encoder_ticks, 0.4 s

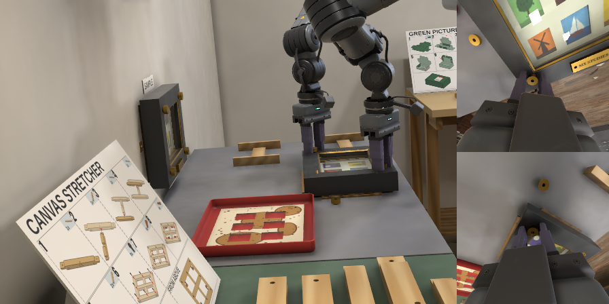R joints 86 42 -125 105 -53 -12 -160, 404 -247 948, 0 0 -100, -76 -65 0, 29. L joints 70 2 -112 106 -73 -25 156, 252 -26 947, 0 0 -100, -62 -79 0, 28. Torso joints 596. Base. Camera 431 1523 1349, 11 -97 -22, -99 -9 -10
3030,2528,621,3244,1440,1910,223,29,2846,2069,773,3250,1214,1762,3822,28,596,0,0,2048

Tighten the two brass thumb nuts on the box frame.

3029,2528,621,3245,1439,1909,223,0,2846,2068,773,3250,1214,1762,3824,0,596,0,0,2048
